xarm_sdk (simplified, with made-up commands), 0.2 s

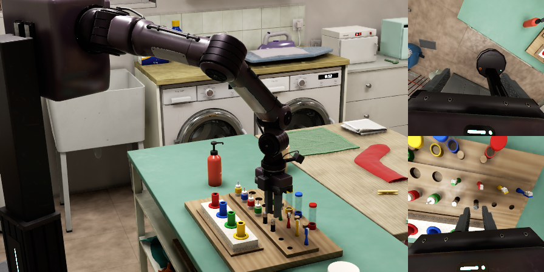R 391 -482 96, 0 0 -100, -18 -98 0, 25. L 368 299 535, 0 0 -100, 0 -100 0, 110. Base. Camera -718 -1385 809, 65 69 -32, 72 -69 -3
right.set_servo_cartesian([391.3, -482.0, 95.9, 179.9, 0.1, -10.6])
right.set_gripper_position(194)
left.set_servo_cartesian([368.2, 298.7, 534.6, 180.0, 0.1, -0.1])
left.set_gripper_position(850)
base.move(0.0, 0.0, 0.0)

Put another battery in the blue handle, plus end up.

right.set_servo_cartesian([391.7, -481.8, 83.4, 179.8, 0.1, -10.6])
left.set_servo_cartesian([368.8, 298.6, 534.5, 180.0, 0.0, -0.1])
base.move(0.0, -0.2, 0.0)
